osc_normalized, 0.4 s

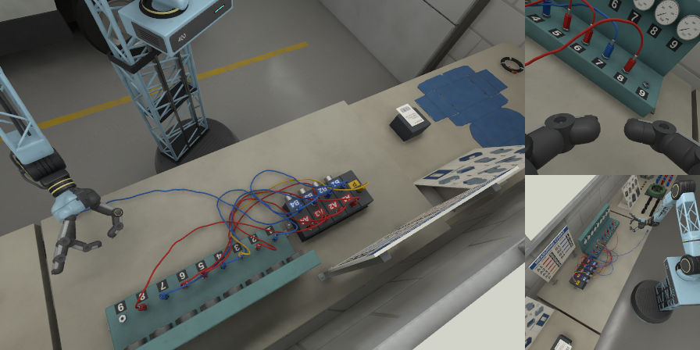R 368 -679 130, 85 -25 -46, -7 -93 37, 22, tips 0 -24 158, 30 124 157, 0 22 160, -30 125 157. Base. Camera 796 -588 907, -19 40 -89, 84 54 6

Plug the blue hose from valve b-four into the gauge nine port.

[-0.275, -0.002, -0.001, -0.138, 0.357, 0.241, 0.70, 0.000, 0.000, 0.000, 0.000, 0.000, 0.000, 0.000, 0.000, 0.000, 0.000, 0.000, 0.000, 0.000, 0.000, 0.000]
